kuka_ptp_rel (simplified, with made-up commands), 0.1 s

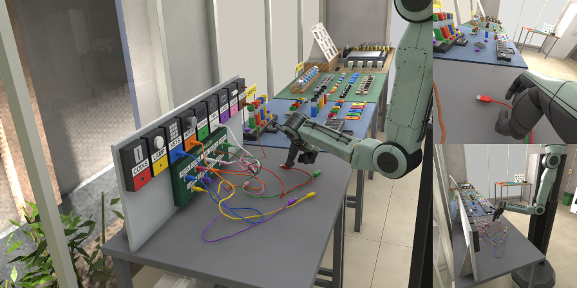R joints 68 0 99 -36 -81 97, 153 -490 891, 16 -32 -93, -93 -37 -3, 14, tips 22 33 128, 23 80 130, 7 52 89, -13 48 79. Torso joints 778. Base. Camera 825 768 1550, -26 -89 -36, -95 31 -8

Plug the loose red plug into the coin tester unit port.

PTP_REL {A1 1.77, A2 0.48, A3 -1.54, A4 1.45, A5 5.22, A6 -2.72}
GRIP(14.2)
SET_thumb({thumb_x 1.1, thumb_y 0.8, thumb_z -0.8})
